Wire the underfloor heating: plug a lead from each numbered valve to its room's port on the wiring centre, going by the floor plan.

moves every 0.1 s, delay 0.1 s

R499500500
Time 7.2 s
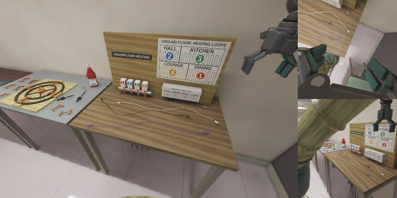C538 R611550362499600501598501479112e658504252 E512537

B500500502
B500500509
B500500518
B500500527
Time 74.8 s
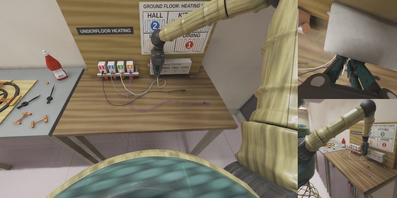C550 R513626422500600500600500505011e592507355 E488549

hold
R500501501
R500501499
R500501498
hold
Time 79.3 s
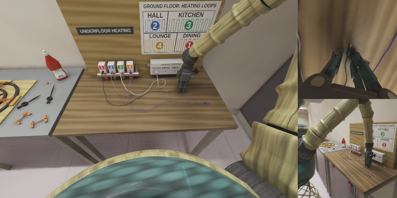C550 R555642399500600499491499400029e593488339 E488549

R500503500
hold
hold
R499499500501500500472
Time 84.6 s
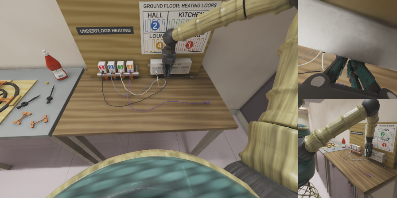C550 R530625422499600500600501504012e604507349 E488549

R500499500500500500500
hold
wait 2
R500499499500500500518
hold
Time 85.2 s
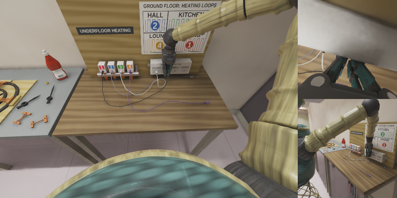C550 R530625422499600500600501504012e605507349 E488549

hold
R499500500
R500497498
R502488492
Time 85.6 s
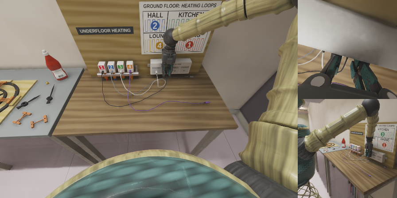C550 R530625422499600500600501504030e604507349 E488549

R509482486500504501500
R520483483500513502500e523490479
R530489485500522502514e527492477
R536496491500528502500e525493478
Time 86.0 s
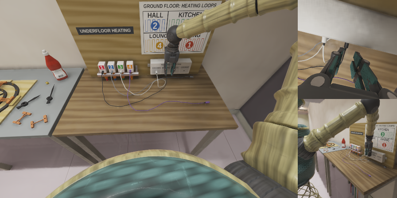C550 R534619417498600500600502495030e610503343 E488549

R536500495500530503500e522494479
R535502497501530503500e520495480
R536503499501530502500e517495482
R536503501501530502500e514494483
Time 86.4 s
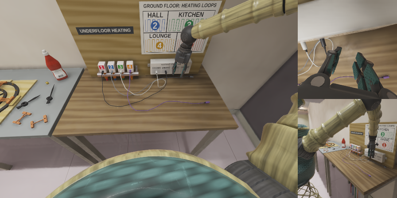C550 R552619414493600503586508449044e622500332 E488549

R536505503502530502500e511494485
R536506505503529501500e507493487
R536507506503529501500e503492490
R535508508503530501500e499492493
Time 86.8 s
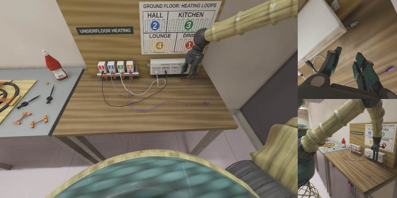C550 R568622416493599509555512417044e626498326 E488549

R534509511503529501500
R533511515503528500500
R529514521503525500500e486498511
R519518527502517499500e487509520
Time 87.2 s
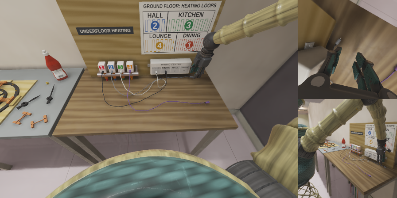C550 R582626422496599516515516402044e623496327 E488549

R508519529501509499500
R498515524
R493508516
R494502506
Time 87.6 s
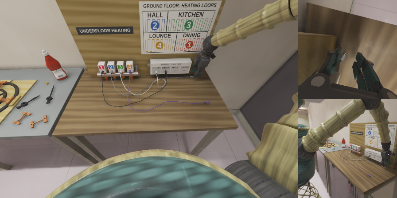C550 R586633431499599516502516401044e619500334 E488549

R497499501
hold
hold
R499503500500500500483
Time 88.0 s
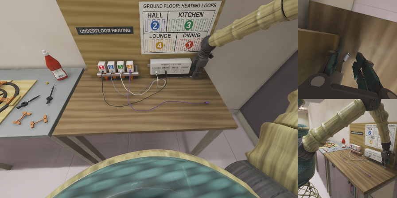C550 R585634433499599517503517401044e618501336 E488549

R499506500
R499510501500501500500
R499512502501502500500
R499513503e498507507
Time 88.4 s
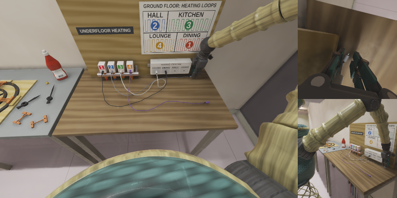C550 R584637434499599517502517401027e616502339 E488549

R499511502
R500509501
R500506500
R499502498499500500500
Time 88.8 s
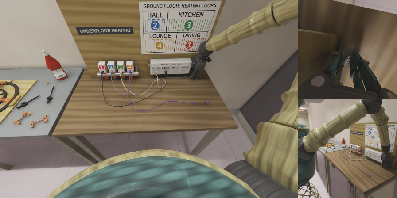C550 R584642435499598518501518402027e616505341 E488549

R499501495498500500491
R500501491496501500500
R501501486495502500490
R501500480494503500500
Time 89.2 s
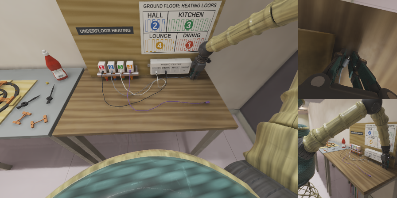C550 R584642433499599514500514401018e616505341 E488549

R500500476492503500500e505498495
R500500475492503500500e506499495
R501500477494503500500e505498495
R500500484496502500500
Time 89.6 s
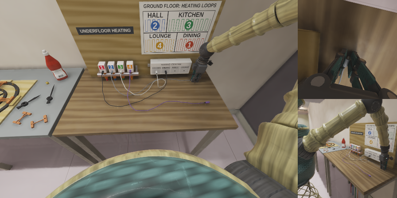C550 R585643422499600503495503400015e618503338 E488549

R499499490497501500519
R497499495
R494500499
R487500500
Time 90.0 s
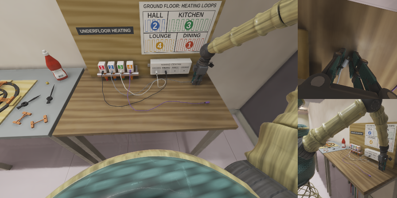C550 R585643418499600500494500400033e618503337 E488549

R483499501
R484499501
R488499500e495500503
R493500500
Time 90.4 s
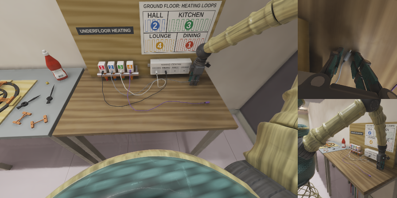C550 R579643419499600500494500400034e614502339 E488549

hold
hold
hold
R499499501501502500490
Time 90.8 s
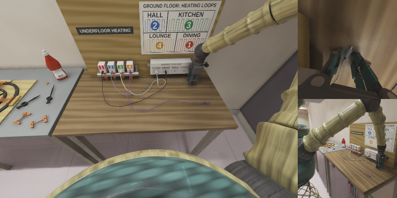C550 R577643419499600500494500400034e613502340 E488549

R498499503501503500466
R498499502500502500500
hold
hold
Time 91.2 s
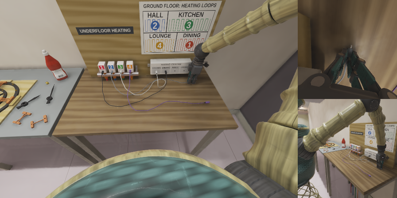C550 R577643420499600500491500400012e613502340 E488549

hold
hold
R497489498500499500500
R494478497500495500500
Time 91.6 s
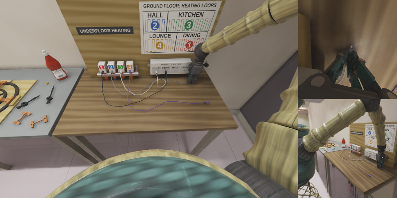C550 R577642420499600500491500400012e613501339 E488549

R488473494500484500500e508491487
R482475492500473500500e513497488
R480480492500466500500e513501491
R480485492499463500500e513504494
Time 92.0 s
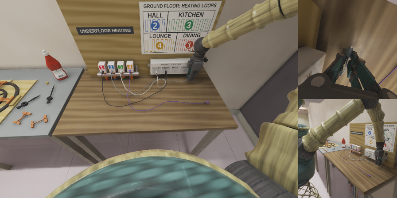C550 R571632417499600501520501402012e617498335 E488549

R480489492499461500500e512507497
R480490493500461500500e511508499
R479492494500461500500e510510501
R479493494500461500500e507510503
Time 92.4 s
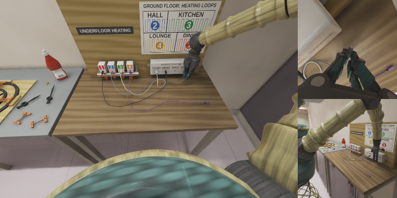C550 R564627414499600500565501424012e620500334 E488549

R479495495499461500500e505511504
R478495497500461500500e503511506
R479497500500465500500e500510508
R480499504500471500500e497509510
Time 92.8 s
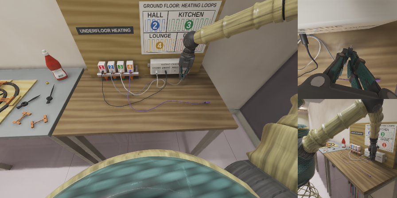C550 R553624412500600500598500480012e622505336 E488549

R484501509500481501500e493508511
R489503512500491501500e491506511
R495502508e495504507
R498500503500500500500
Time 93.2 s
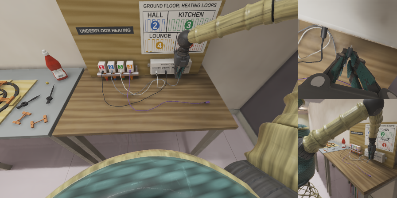C550 R548625416499600500600501504012e620508340 E488549

hold
hold
hold
R499500502
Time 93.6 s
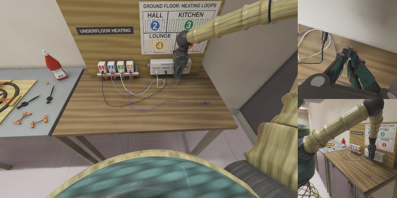C550 R548625417499600500600501504012e619508341 E488549

R498500504
R498499504
R498499504
R498499504501500500500
